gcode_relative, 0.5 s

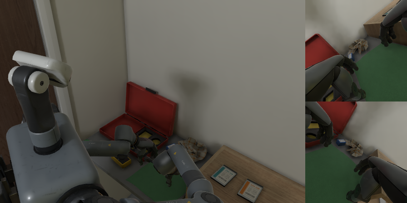R 506 130 864, 0 1 -100, 94 34 1, 60, tips 17 9 124, 27 85 125, 6 85 125, -16 85 121. L 459 295 863, 1 -6 -100, -98 -20 0, 60, tips 17 -9 124, 27 -85 125, 6 -85 125, -16 -85 121. Base. Camera 5 -552 1855, 41 71 -57, 87 -50 0

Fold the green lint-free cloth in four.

T1 G91 G1 X0.2 Y-0.3 Z-0.1 A0.0 B0.0 C0.0 S60.1
T2 G91 G1 X2.6 Y-2.6 Z-1.7 A0.0 B0.0 C0.0 S60.1
